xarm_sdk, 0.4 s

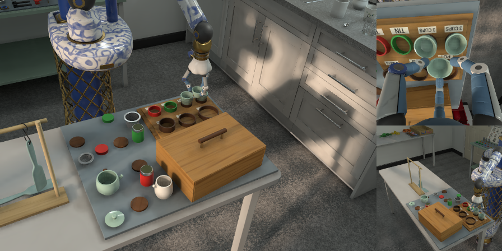R 455 354 125, 0 0 -100, 50 86 0, 48, tips 0 -31 146, 28 16 146, -28 17 146. Base. Camera 1551 -265 979, -68 36 -64, 43 90 6
arm.set_servo_cartesian([455.3, 354.0, 125.0, -179.9, 0.2, 149.8])
arm.set_gripper_position(288)
arm.move_thumb(0.0, -31.2, 146.4)
arm.move_index(28.2, 16.3, 146.4)
arm.move_middle(-27.6, 17.0, 146.1)
base.move(0.0, 0.0, 0.0)

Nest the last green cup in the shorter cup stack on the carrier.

arm.set_servo_cartesian([420.2, 395.2, 113.9, -180.0, 0.0, 149.9])
arm.set_gripper_position(201)
arm.move_thumb(0.0, -23.9, 144.2)
arm.move_index(19.7, 9.9, 143.4)
arm.move_middle(-20.1, 13.3, 144.1)
